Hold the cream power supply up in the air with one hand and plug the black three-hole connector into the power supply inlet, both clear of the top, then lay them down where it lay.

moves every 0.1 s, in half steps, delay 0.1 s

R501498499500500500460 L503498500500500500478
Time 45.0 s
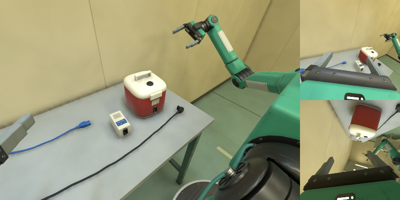C540 R542567454417528452556541428110e639610431 L434552291491517598600499509110e473628228

R503502492504498499460 L505504506497498500500
R505508482511496498460 L509512519493498498500
R508518471523492495473 L516522535487496495500
R507528458533488494500 L522534550480492494500
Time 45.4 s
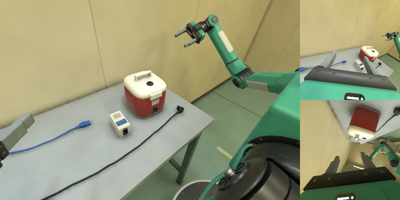C540 R542569451420535452559546434054e640610431 L435555296490523597599497511088e474628227

R509534445541484492500 L527546562473490492500
R511542438547482489500 L530554570471488489500
R512546437550482489500 L531558575471488489500
R512548437550482489500 L533560573469488490500
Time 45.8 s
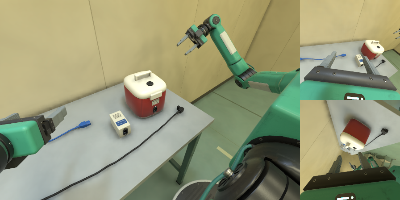C540 R544578438429557458570560461054e644610431 L441567311484544588598493521088e472623221

R512550437551480488500 L533562573469488490500
R512550437551480488500 L533562573471490489500e460442498
R511550438550480489500 L531562572471490489500e454440515
R512552440550482489500 L533564571471488492500e451446535
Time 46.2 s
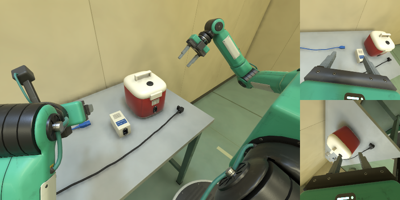C540 R546590424441577475579561498054e647609431 L448582328482565574595492531088e464610221

R511552441550482489500 L531564569471488492500e452470563
R511552441549480488500 L530564568472490490500
R509554440549480488500 L530566568472490490500
R509556440550482489500 L533566568472490490500
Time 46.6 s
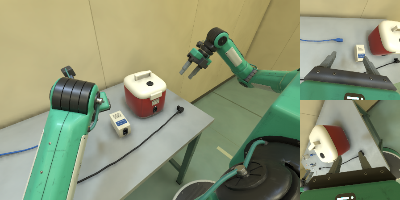C540 R547604409452587503583544535054e646609431 L455599345481583553590494542088e456608239

R511556441550482489500e481488506 L533564565473490492500
R511558441551480488500e474480510 L533568565473490492500e487498591
R509556445547482489500e463492504 L530564559476490492500e482474571
R508550449543484490500e456490505 L526558552479492492500e485470563
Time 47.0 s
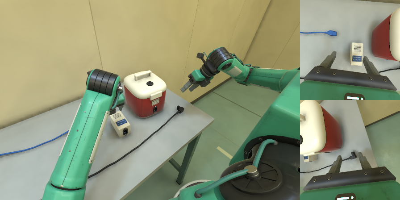C540 R549615397457586527579522557054e640607433 L461613358483592536587497549088e453608259

R506542456536486491500e456486505 L522550545480494494500e492484559
R504534463529488493500e458498498 L517540536485494495500e498492554
R505526473521492497500e468508495 L513528526490496495500e499492537
R504516480514494498500 L509518516494496497500e496488523
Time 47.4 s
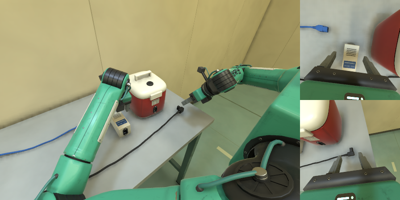C540 R549623390458580543575503566054e631606433 L465623366486596524585500553088e452605271

R503508489509496497500 L507508507496498498500e498492513
Le500494508
hold
R501498499
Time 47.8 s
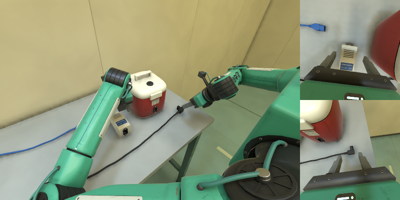C540 R550625388458579546573500568054e629606432 L466624367486597522584500554088e451603272

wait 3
L503498497
hold
hold
R501500499
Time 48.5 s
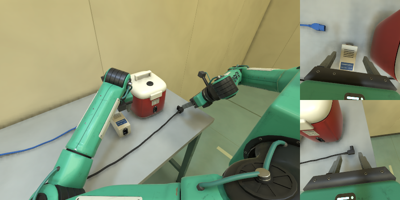C540 R550625388458579545573500568054e629606432 L466624367486597522584500554088e451603272

R500508503 L501508499500498500500
R495520510500502500500 L500522497
R492534515 L499538496500498500500
R490544515499502499500 L496548496501496501500
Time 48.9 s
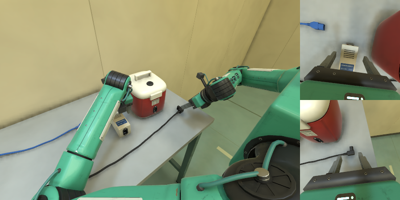C540 R548629390459579546574500567054e632608432 L466629367486597521583500555088e452605270

R490544512 L496546498
R493536510 L499538501
R495528507 L500530503
R497518506 L501518501
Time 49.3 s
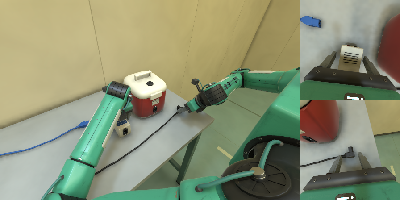C540 R546638393460579546575499567054e635611430 L465638367485596522583500556088e454609268

R499512501 L500510500
R500506500 L500506500
hold
R501502501500500500500 L501500499
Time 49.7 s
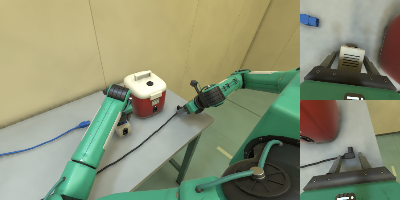C540 R546639393459579546574500567054e636612430 L464640367485596522583500556088e454609268

R501502501500500500460 L501498499500500500460
R501502499500500500460 L501498499500500500460
R501502499500500500460 L503498500500500500460
R501500499500500500468 L503498500500500500460
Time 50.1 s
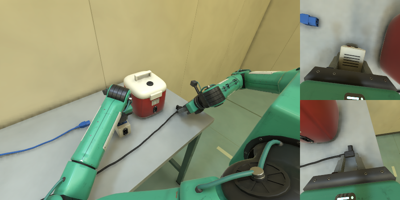C540 R546640393459579546574500567031e636612430 L464640367485596522583500556056e454609268

L503498500500500500490
L501498499500500500490
L501498499500500500490
hold
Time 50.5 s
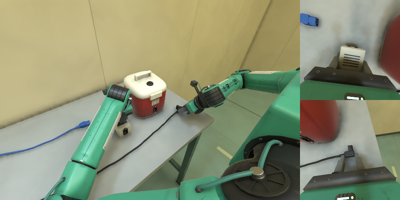C540 R546640393459579546574500567031e636612430 L465640367485596522583500556056e454609268

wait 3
R500486492499504499500e480494502 L499492499
R498472483500508500500 L497484497
R484464465501510499500 L496470496
R471466448500514500500e399510476 L496462493
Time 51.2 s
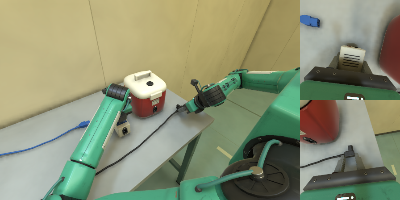C540 R543634388462579548578500562031e627612429 L464637367485596522583500556056e453608268

R454476433500516500500e371480478 L490456493500496500500
R442488426500516500500e352430484 L487450495500494500500
R435494424500514500500e352410476 L485450498500490500500
R432496424500512500500e366418461 L484452501500488500500
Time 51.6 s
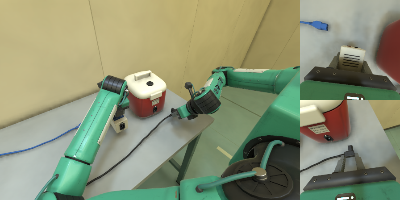C540 R529632372468579553585499552031e596600424 L460627366484596521579500561056e452604269

R432496427500508500500e382424452 L481456506499486501500
R428492434e399418449 L478458512499484501500e491474525
R420482446497492500500e420402457 L475462517500482500500e488462522
R412472458497480500500e439384467 L474466522500480500500e492468527
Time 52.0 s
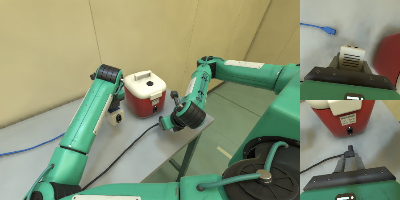C540 R513630360469579553586499552031e572581414 L455620369482597519572500569056e450598273

R409460478499468501500e467394482 L475474526500480500500e499482534
R408450495499460501500e493426498 L476482530500478500500e499478537
R416450504497458500500e508456509 L479488530499478501500e496470531
R426452506499460501500e514486515 L486490526499482501500e499480528
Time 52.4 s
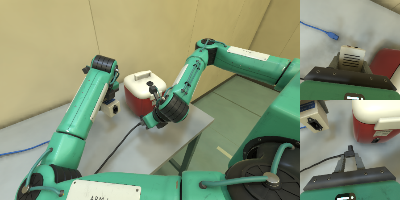C540 R491620358455579541566499575031e567563411 L449616376479597514558501581056e449592280

R440458506499466501500e512500513 L494492520501484501500e503494524
R453468505499474501500 L498496513501488501500
R469476504500482503500 L503496509500492500500
R483484502500488503500 L504496507500494500500
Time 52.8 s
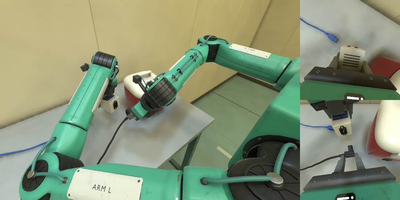C540 R482614359449579533553499585031e569562413 L448616379478597513551500586056e450592284

R493492501 L504494504
R500496500500498500500
hold
hold
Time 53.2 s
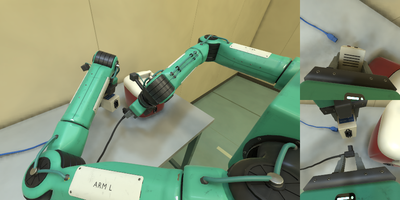C540 R480613359448579531550499586031e569562413 L448616379477597513550500586056e450592285

hold
hold
L506496500
R506498500
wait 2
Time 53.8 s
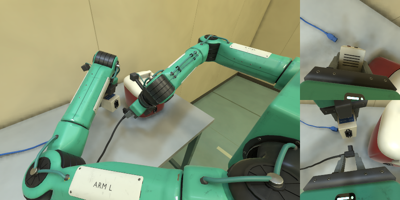C540 R481613359448579531550499586031e569562413 L448616379477597513550501586056e450592285

hold
R496492504
R487486509500500503500
R480484513
R477482516
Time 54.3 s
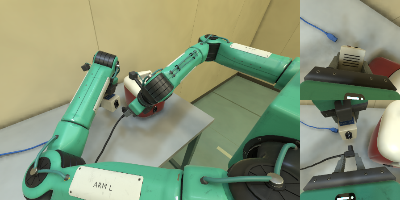C540 R478612361447579531550500586031e569561413 L448616379477597513550501586056e450592285

R480486513
R486492508500500503500
R491496505
hold
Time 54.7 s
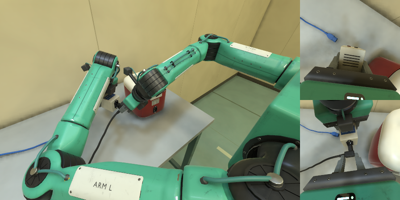C540 R474610363446578531550500586031e569561412 L448616379477597513550501586056e450592285

R501498501
hold
hold
hold
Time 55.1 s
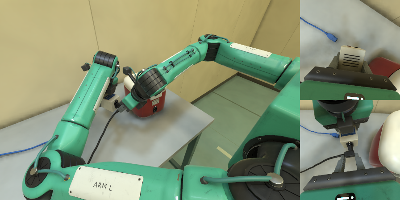C540 R473610364446578531550500586031e569561413 L448616379477597513550501586056e450592285

R501496499499498499500
R500496500
R500498503e497498497
R498498504e497498497
R496496504e497498497
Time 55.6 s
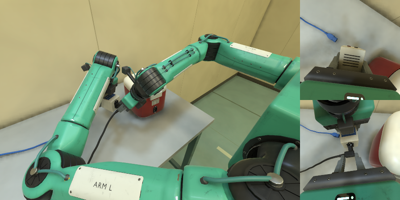C540 R473610364447579530550500587031e569560412 L448616379477597513550501586056e450592285

R496496504
R497498503
R497498503
hold
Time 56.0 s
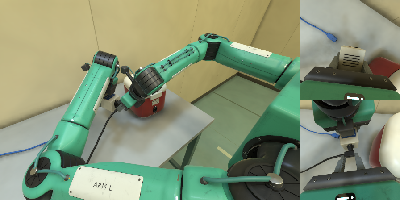C540 R471610365447579530550500587031e568560412 L448616379477596513550500586056e450592285

hold
R497496503
R491498505501500504500
R490498507
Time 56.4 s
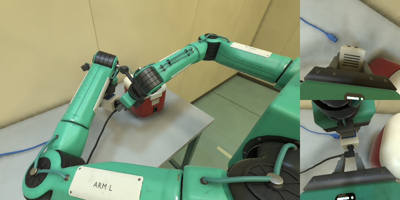C540 R471610365447579530550500587031e568560412 L448616379477596513550500586056e450592285

R490498507503500503500
R488498508503500503500 L507494499499500499500
R488498508503500506500
R490500510504500510500
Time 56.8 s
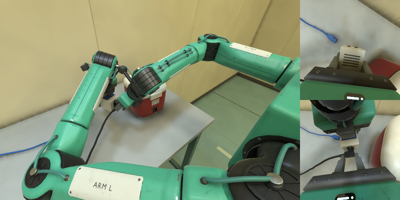C540 R469610366446578531550500587031e568561411 L447616380477596513550500586056e450592285

R490500510505498512500
R491498511503494506500
R491496511499492499500
R490496510497500494500
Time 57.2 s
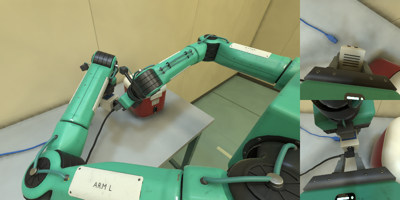C540 R468610367444577529547501588031e569561413 L447616380477596513550500586056e450592285

R488496508497508494500
R488498508501510501500
R488500508507508510500
R490502512508502514500
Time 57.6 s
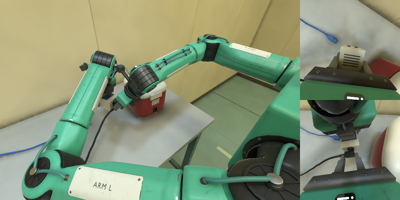C540 R468610366447578533552500585031e567561410 L446616380477596513550500586055e450592285

R491502511508494514500e507500507
R491500514503490506500
R491496514499490496500
R490494512496498493500
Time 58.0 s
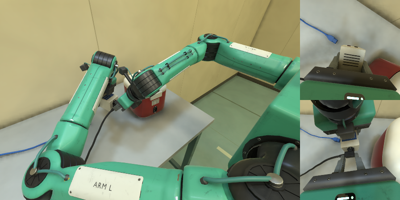C540 R468611367443576531548500588031e568560412 L446616380477596513550500587056e450592285

R488494508497506494500
R488498508504508504500
R488500508509506516500
R490500510505500512500
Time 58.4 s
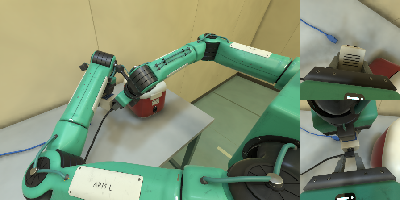C540 R467611367445576533551500586031e567560411 L446616380477596513550500586056e450592285

R491496511499496501500
hold
hold
hold
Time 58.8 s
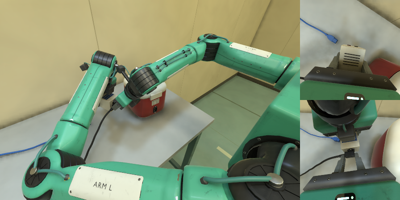C540 R467610367445577531550501587031e567560411 L446616380477597513550501586056e450592285

R501496504501500501500
R507496502500500497500
R511496498499500496500
R512498495497500497500
